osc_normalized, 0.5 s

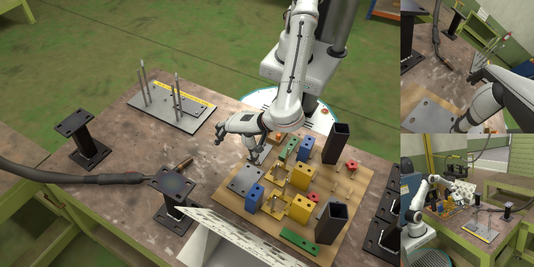R 654 48 90, -2 -3 -100, -8 -100 4, 136, tips 21 -13 176, 34 146 178, 9 146 178, -14 57 94, -31 55 84. Base. Camera 1273 365 981, -52 -40 -76, -56 83 -5

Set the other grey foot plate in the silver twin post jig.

[0.246, 0.385, -0.076, -0.001, -0.014, -0.008, -1.00, 0.000, 0.000, 0.000, 0.000, 0.000, 0.000, 0.000, 0.000, 0.000, 0.000, 0.000, 0.000, 0.000, 0.000, 0.000, 0.000, 0.000, 0.000]
